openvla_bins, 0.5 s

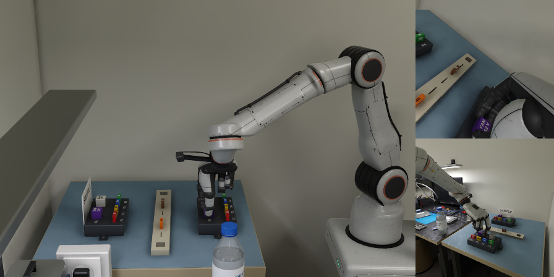R 1 200 1532, -3 95 31, -11 -32 94, 21, tips 22 46 176, 34 90 178, 8 88 178, -14 61 80, -31 60 72. Camera 734, 1 -95 -31

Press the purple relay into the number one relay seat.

128 125 127 128 128 128 51 125 96 140 130 145 133 129 146 135 128 128 128 128 128 128
